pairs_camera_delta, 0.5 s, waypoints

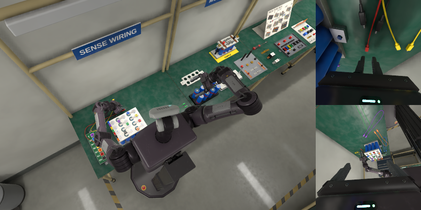R 253 -117 1303, -70 42 57, 21 89 -40, 110. L -309 21 1628, 39 6 92, -61 -74 30, 21. Base. Camera 1560, 7 -42 -91

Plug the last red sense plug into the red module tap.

R: position x=+0 y=+0 z=+0 rotation rx=+0.0 ry=+0.1 rz=+0.0 | L: position x=+1 y=+20 z=+29 rotation rx=+0.0 ry=+1.4 rz=+3.3 | base forward=+0 left=+0 turn_left=+0.0
